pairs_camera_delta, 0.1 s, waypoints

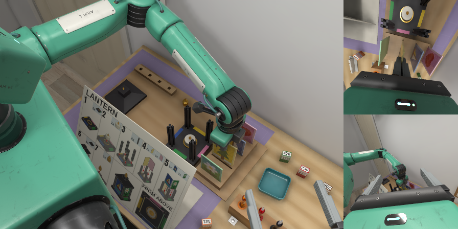R 193 135 572, -11 -79 60, 99 -13 1, 110. L 157 91 993, 5 54 84, 61 -68 41, 2. Camera 1035, -5 -54 -84

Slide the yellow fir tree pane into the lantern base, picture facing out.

R: position x=+1 y=+0 z=+0 rotation rx=+0.0 ry=+0.1 rz=+0.0 | L: position x=-3 y=-21 z=-37 rotation rx=-1.0 ry=-11.2 rz=-17.3 grip=-2
